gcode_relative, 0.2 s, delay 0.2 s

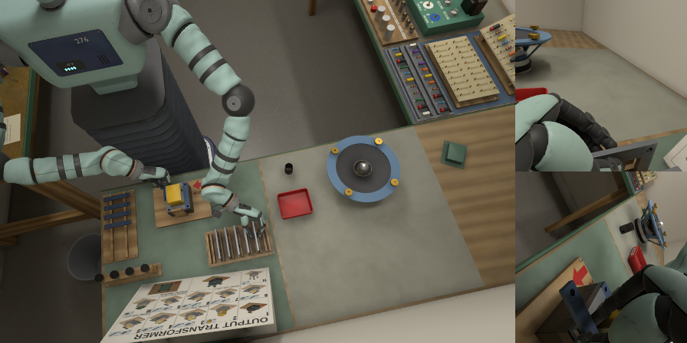R 345 89 84, 32 3 -95, -1 100 3, 6, tips 14 26 105, 13 51 106, 6 38 54. L 568 359 64, 79 0 -62, 0 -100 0, 5, tips 12 -30 104, 18 -48 105, 3 -48 105. Base. Camera 776 393 1097, -38 1 -93, 20 98 -7

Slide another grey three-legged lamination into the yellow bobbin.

T1 G91 G1 X-1.3 Y0.0 Z-0.3 A0.0 B0.0 C0.0 S14.5
T1 M100 (thumb) 0.0 -5.0 -1.0
T1 M100 (index) 1.0 6.3 -1.3
T1 M100 (middle) 0.0 -1.0 1.9
T2 G91 G1 X0.0 Y0.0 Z0.0 A0.0 B0.0 C0.0 S0.0
T2 M100 (thumb) 1.0 -0.3 -0.6
T2 M100 (index) 0.1 -0.7 -0.6
T2 M100 (middle) -0.1 -2.2 -0.4
